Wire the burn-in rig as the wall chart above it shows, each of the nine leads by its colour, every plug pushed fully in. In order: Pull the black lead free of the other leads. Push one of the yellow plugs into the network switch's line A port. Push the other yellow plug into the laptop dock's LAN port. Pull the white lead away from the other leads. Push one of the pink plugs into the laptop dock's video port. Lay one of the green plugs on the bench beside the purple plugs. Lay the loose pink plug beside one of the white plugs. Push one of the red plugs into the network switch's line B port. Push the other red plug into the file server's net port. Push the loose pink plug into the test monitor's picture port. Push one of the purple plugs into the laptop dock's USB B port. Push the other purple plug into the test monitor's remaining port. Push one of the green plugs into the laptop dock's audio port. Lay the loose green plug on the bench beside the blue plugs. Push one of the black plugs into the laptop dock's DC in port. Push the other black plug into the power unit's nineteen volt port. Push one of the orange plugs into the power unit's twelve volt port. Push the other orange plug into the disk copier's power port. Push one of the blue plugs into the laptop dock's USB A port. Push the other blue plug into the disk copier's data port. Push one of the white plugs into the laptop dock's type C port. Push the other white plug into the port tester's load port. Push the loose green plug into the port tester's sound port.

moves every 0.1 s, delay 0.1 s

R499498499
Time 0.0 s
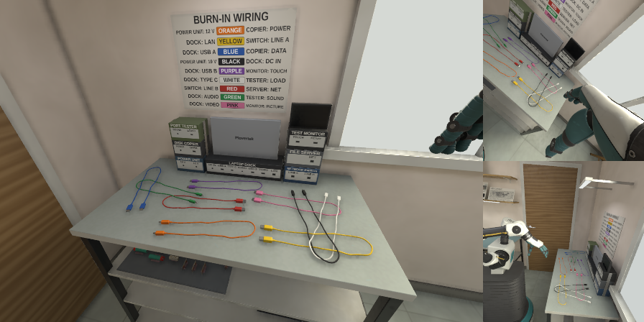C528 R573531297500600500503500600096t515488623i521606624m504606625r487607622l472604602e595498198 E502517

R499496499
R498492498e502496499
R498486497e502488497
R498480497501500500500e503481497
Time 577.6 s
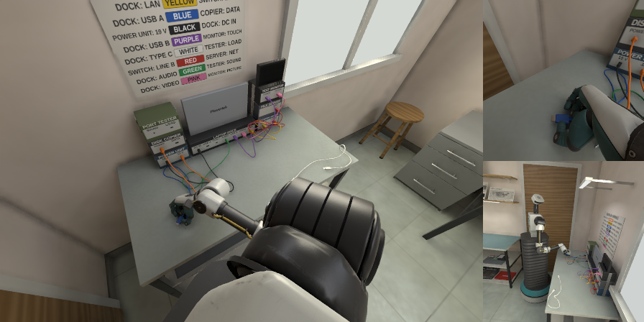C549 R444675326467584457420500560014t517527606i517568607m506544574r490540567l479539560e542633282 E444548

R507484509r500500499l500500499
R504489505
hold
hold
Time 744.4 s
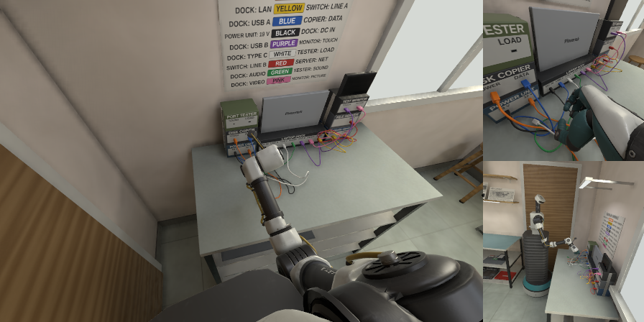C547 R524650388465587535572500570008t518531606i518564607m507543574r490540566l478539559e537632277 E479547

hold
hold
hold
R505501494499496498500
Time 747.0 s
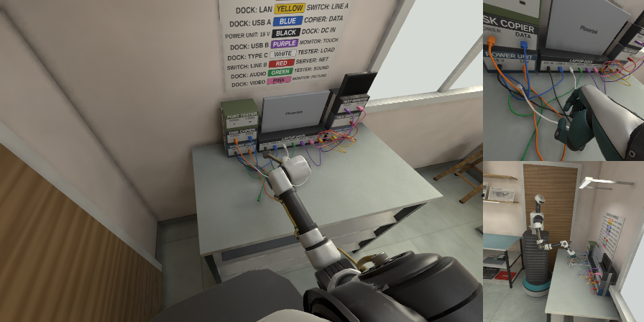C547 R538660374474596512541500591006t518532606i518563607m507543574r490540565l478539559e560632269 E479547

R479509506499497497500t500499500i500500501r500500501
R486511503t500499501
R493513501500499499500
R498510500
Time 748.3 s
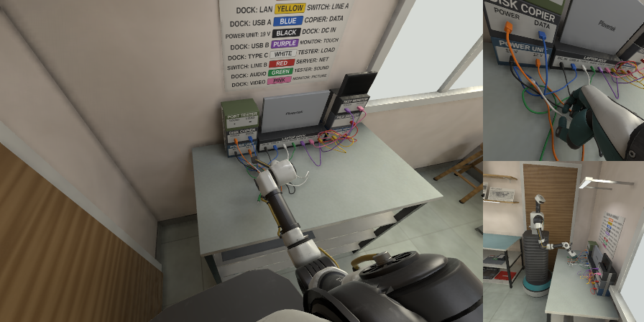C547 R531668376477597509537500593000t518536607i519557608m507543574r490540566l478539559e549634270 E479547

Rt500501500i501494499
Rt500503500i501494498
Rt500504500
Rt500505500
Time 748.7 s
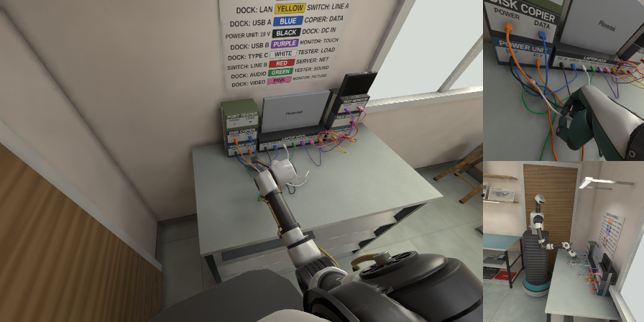C547 R531668376477597510537500593000t518537607i519552609m507543574r490540566l478539559e549634270 E479547

Rt500505497i501495496r500500499
Rt501513492i503487491m500500498r500500497l501500498
Rt503520486i505481484m500500497
Rt503521485i505480483m500500497r500500497l501500497
Rm500500497r500500497
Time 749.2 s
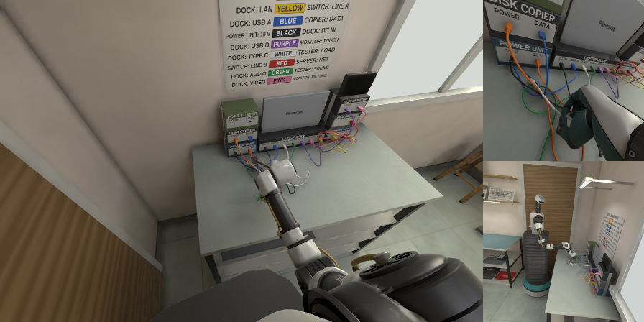C547 R531668376477597510537500593000t518539606i519550608m507543571r490540564l479539558e549634270 E479547

Rm500500497r500500497l501500498
R499497499m500500497r500500497l500500498
R499494499m500500497r500500497l500500498
R499488499m500500497l500500498
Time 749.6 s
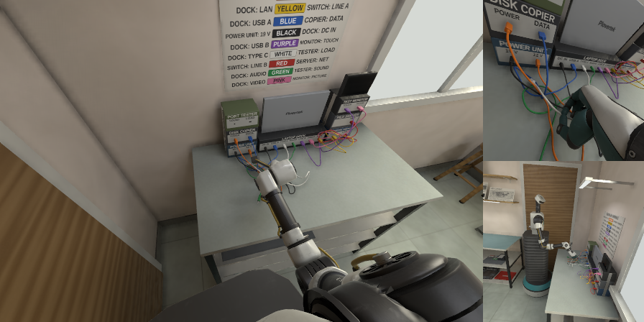C547 R531668376477597510537500593000t518539606i519550607m507543568r490540560l479539555e549634270 E479547

R500483500m500500497r500501497l500501498
R500487500m500500497l500501498
Rm500501498
Rr500501499l500501499
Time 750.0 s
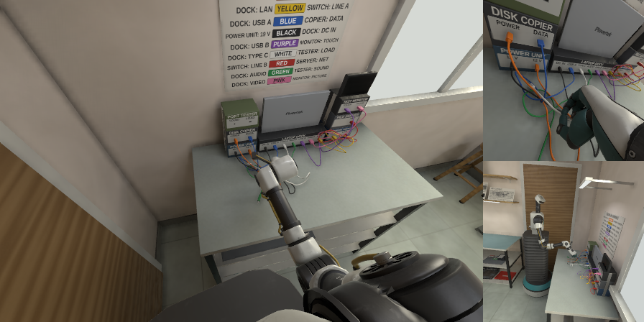C547 R531663376477597510537500593000t518539606i519550607m507544564r490541557l479540552e549634271 E479547

Rm499501499
R499498499r499502499l500501499
R498495500
R497492501
R496488502
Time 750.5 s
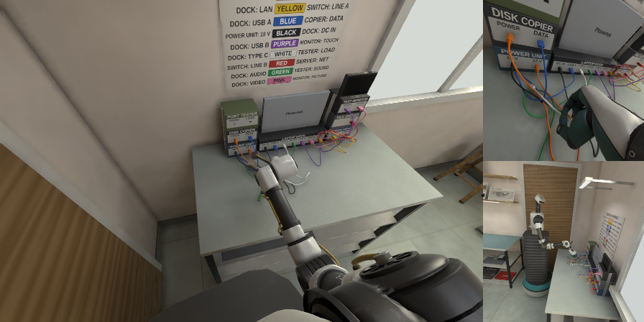C547 R531662377477597510537500593000t518539606i519550607m506545563r490542556l478542551e549634272 E479547

R495484503
R494483504500501501500
R494484504
R496488502
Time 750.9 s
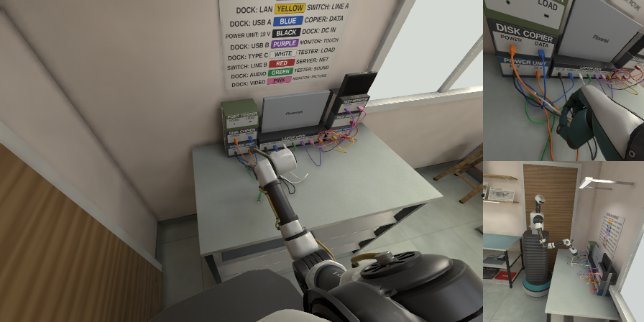C547 R529657378476597510538500592000t518539606i519550607m506545563r490543556l478542551e547633274 E479547

R497491501
R498495500
hold
hold
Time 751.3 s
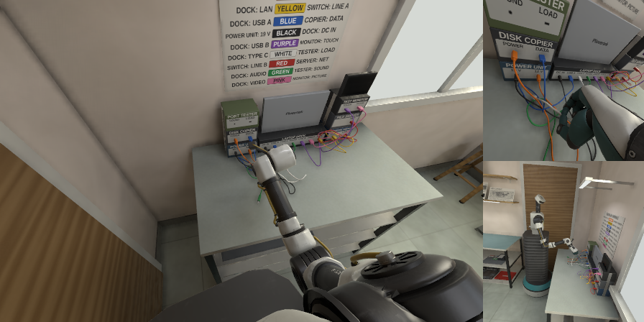C547 R528654379476597510538500592000t518539606i519550607m506545563r490543556l478542551e546632276 E479547

hold
R498495501501501500500
R497490502501501501500
R496485504501501501500
R495481506501501501500
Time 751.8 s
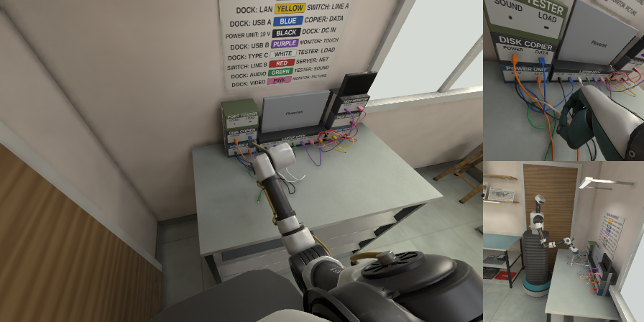C547 R527652380475596511539500592000t518539606i519550607m506545563r490543556l478542551e545632277 E479547

R494476507501502502500
R495473507501502502500
R498471505501502501500
R500471503500502501500
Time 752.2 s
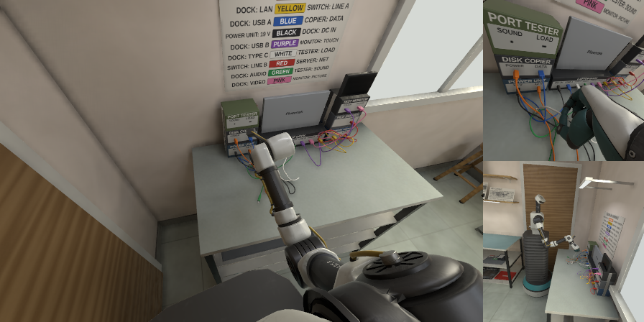C547 R526643383473596513542500591000t518539606i519550607m506545563r490543556l478542551e543630282 E479547

R504471500500502500500
R507471499500502500500
R511473497500502500500
R515476496500502500500
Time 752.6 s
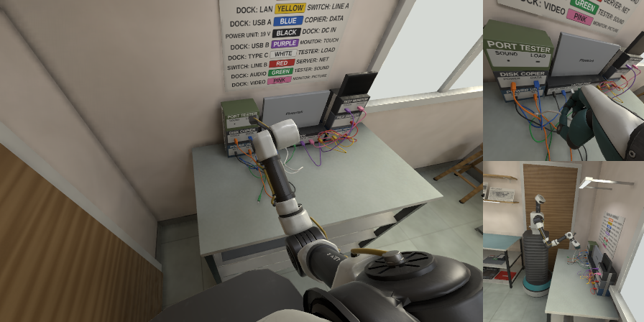C547 R528631384473595514544500590000t518539606i519550607m506545563r490543556l478542551e544628287 E479547

R520481495500503499500
R523485494500503499500
R525490494500503500500i504482486
R526493494500503500500
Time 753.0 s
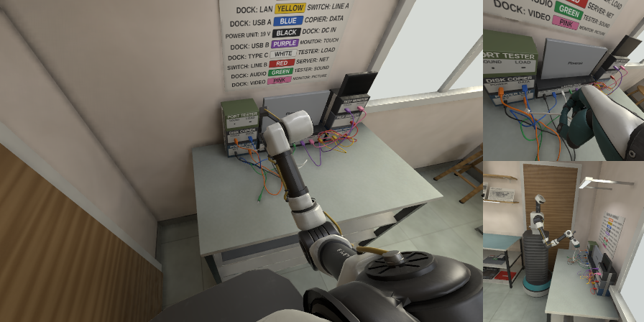C547 R537624382474596515548499588000t518541605i520548606m506545563r490543556l478542551e552625289 E479547

R527496494500503500500t502519487
R527499495500503500500i504482485
R527501495500504500500t503520486
R526502496500505500500
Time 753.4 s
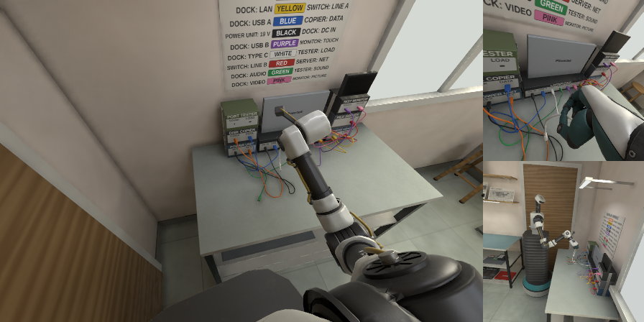C547 R548624380475596516552499585000t518540606i520549607m506545563r490543556l478542551e568622287 E479547

R526504496500505500500
R526505497500506500500
R526506497500506500500
R524507497500506500500
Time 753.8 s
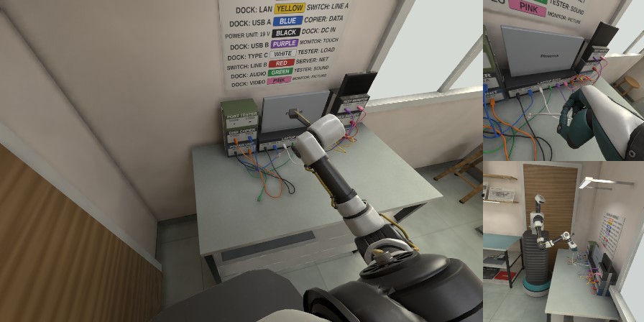C547 R560627379476595518559500581000t518540606i520549607m506545563r490543556l478542551e584616283 E479547

R521506498500505500500
R517505498500504500500
R512503499500503500500
R508502499500503500500
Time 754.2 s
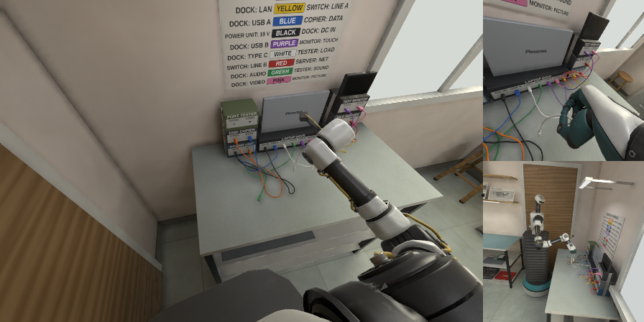C547 R569630379477595519564500577000t518540606i520549607m506545563r490543556l478542551e594609280 E479547

R504500499
hold
hold
R498499500
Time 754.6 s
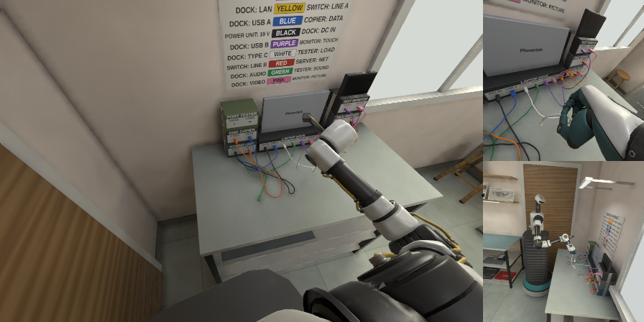C547 R571630379477595520566500575000t518540606i520549607m506545563r490543556l478542551e597607279 E479547

hold
hold
hold
hold
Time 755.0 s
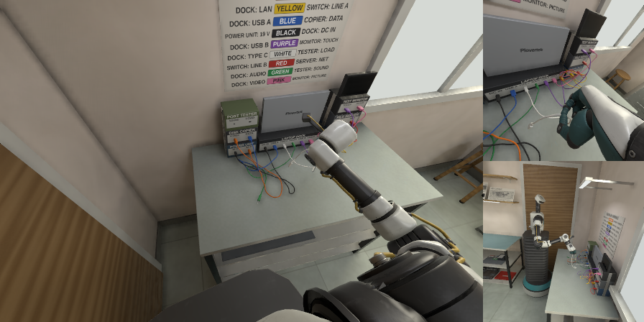C547 R570630379477595520566500575000t518540606i520549607m506545563r490543556l478542551e597608279 E479547

hold
hold
hold
hold
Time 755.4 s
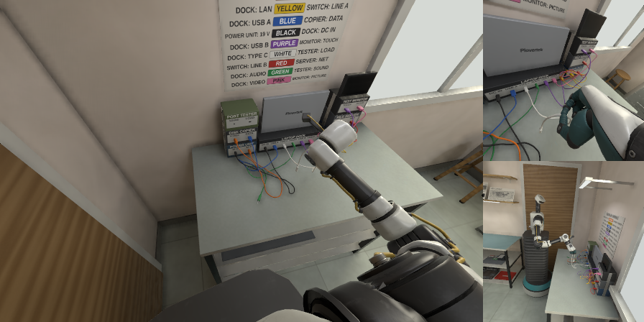C547 R570630379477595520566500575000t518540606i520549607m506545563r490543556l478542551e597608279 E479547

hold
hold
hold
hold
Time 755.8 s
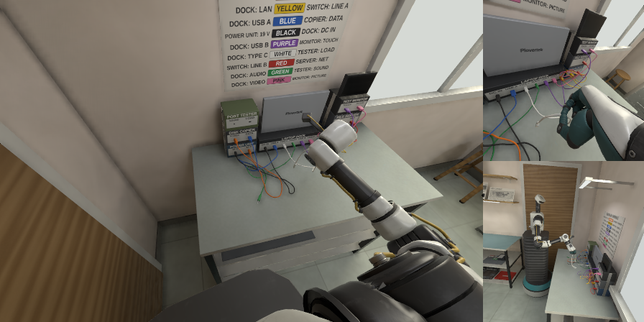C547 R570630379477595520566500575000t518540606i520549607m506545563r490543556l478542551e597608279 E479547

hold
hold
hold
hold
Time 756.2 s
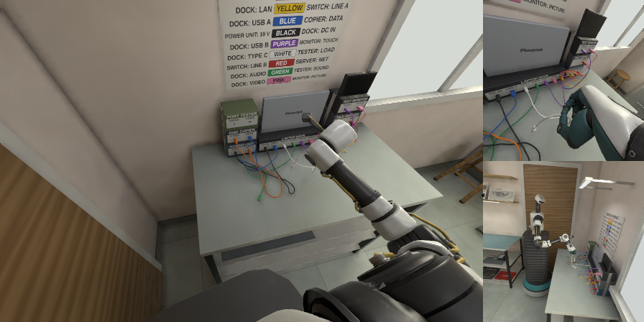C547 R570630379477595520566500575000t518540606i520549607m506545563r490543556l478542551e597608279 E479547

R500498499
R503499497
R506501495
R511503492500501500500
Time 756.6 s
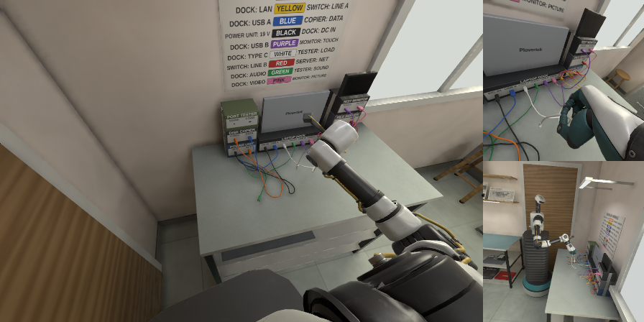C547 R572631378478595520566500575000t518540606i520549607m506545563r490543556l478542551e598606278 E479547

R514504490
R516505489500501499500
R513504491500501499500
R506502495500501500500e522433510
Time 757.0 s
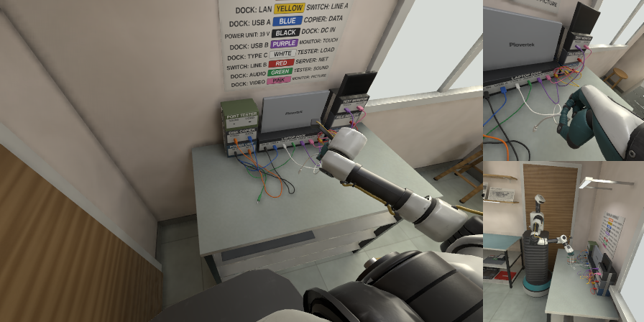C547 R578633374479596520567499574000t518540606i520549607m506545563r490543556l478542551e611590275 E479547

R499500498e510459509
Re502488504
hold
hold
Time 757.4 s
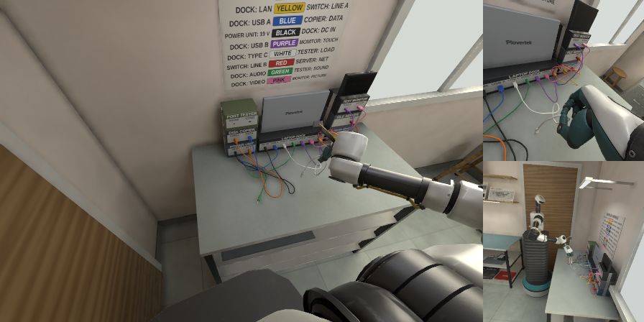C547 R579634373478596520568500574000t518540606i520549607m506545563r490543556l478542551e616572278 E479547

hold
hold
hold
R499499500e500496501
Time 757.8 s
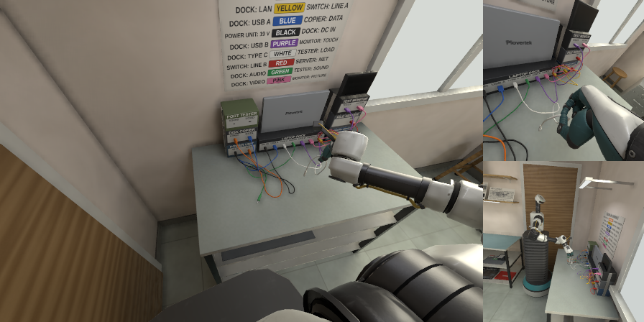C547 R579634373478596520567500574000t518540606i520549607m506545563r490543556l478542551e616572278 E479547

Re501496501
hold
hold
hold
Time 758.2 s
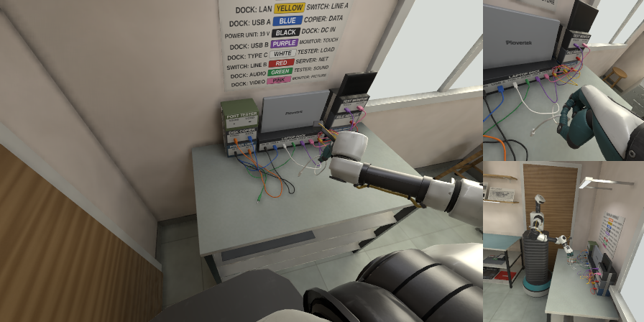C547 R579634373478595520567500574000t518540606i520549607m506545563r490543556l478542551e616571278 E479547

hold
hold
hold
hold
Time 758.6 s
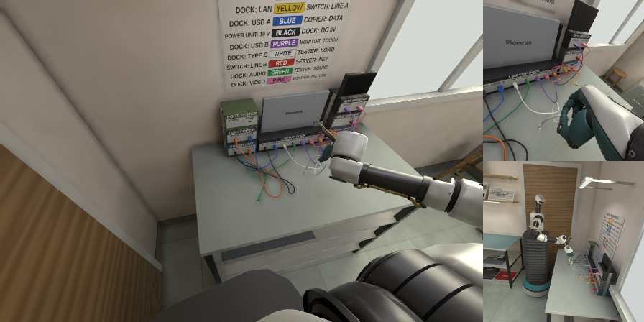C547 R579634373478596520567500574000t518540606i520549607m506545563r490543556l478542551e616571278 E479547

hold
hold
hold
hold
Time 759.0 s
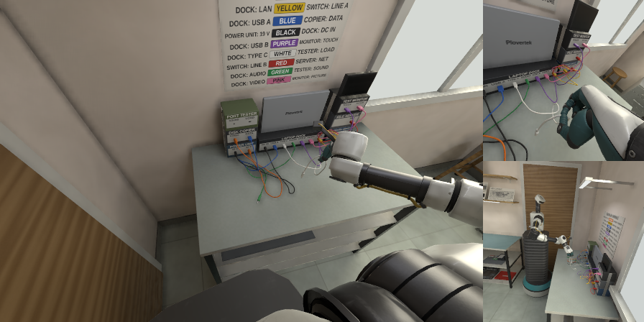C547 R579634373478596520567500574000t518540606i520549607m506545563r490543556l478542551e616571278 E479547

hold
hold
hold
hold
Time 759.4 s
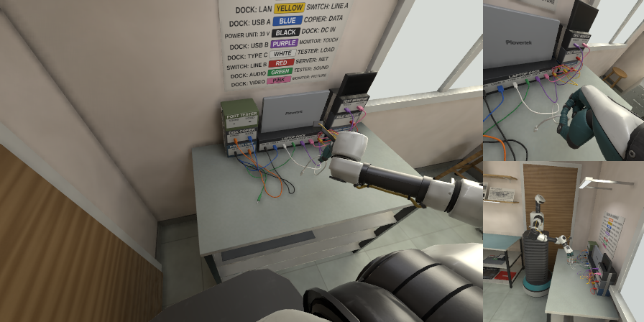C547 R579634373478596520567500574000t518540606i520549607m506545563r490543556l478542551e616571278 E479547

hold
hold
hold
hold
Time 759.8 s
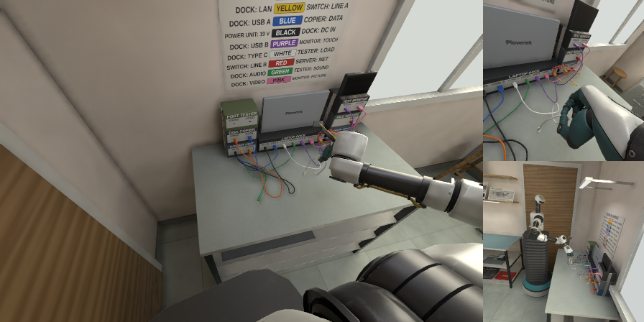C547 R579634373478596520567500574000t518540606i520549607m506545563r490543556l478542551e616571278 E479547

hold
hold
hold
hold
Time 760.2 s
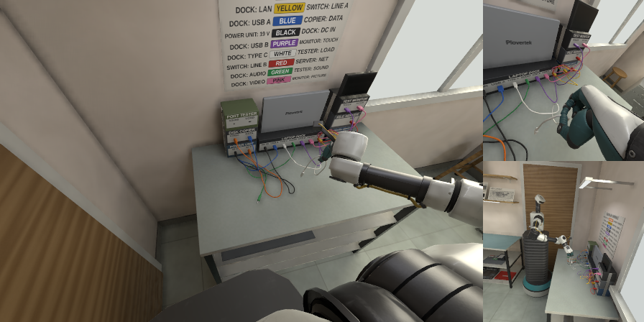C547 R579634373478596520567500574000t518540606i520549607m506545563r490543556l478542551e616571278 E479547

hold
hold
hold
hold
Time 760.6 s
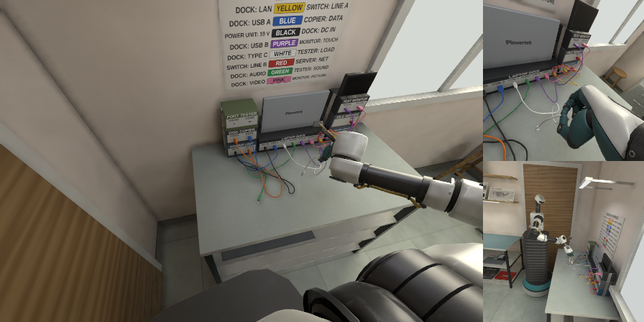C547 R579634373478596520567500574000t518540606i520549607m506545563r490543556l478542551e616571278 E479547

hold
hold
hold
hold
